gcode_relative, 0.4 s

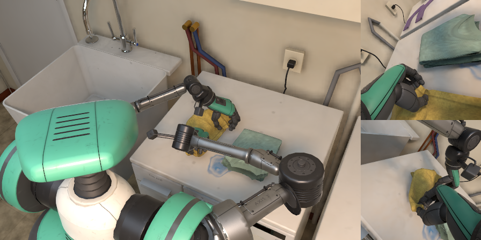R 434 -2 903, 1 0 -100, 97 26 1, 0, tips 16 48 121, 19 60 126, 4 55 124, -12 53 122, -28 55 109. L 615 -37 865, 0 0 -100, -47 88 0, 25, tips 15 -28 124, 21 -68 125, 4 -69 125, -12 -67 122, -28 -69 109. Base. Camera -197 -417 1831, 57 40 -71, 50 -86 -9

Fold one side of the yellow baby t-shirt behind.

T2 G91 G1 X0.1 Y-0.1 Z0.5 A0.0 B0.0 C0.0 S0.0
T2 M100 (thumb) 1.8 -16.3 -5.8
T2 M100 (index) 0.0 10.7 -2.7
T2 M100 (middle) 0.0 7.0 -2.1
T2 M100 (ring) 0.0 2.2 0.0
T2 M100 (little) -0.1 2.3 0.0
